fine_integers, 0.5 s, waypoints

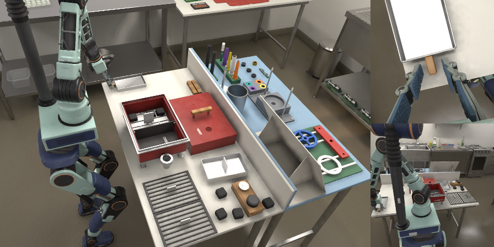R 242 355 833, 31 0 -95, 0 -100 0, 41. Base. Camera 54 -1099 1940, 30 65 -70, 93 -37 6
24197,35511,83336,-31008,-23,-4887,4074,0,0,0

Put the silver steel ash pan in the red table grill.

24192,35533,82862,-30990,-40,-4888,76,-11,-4,1
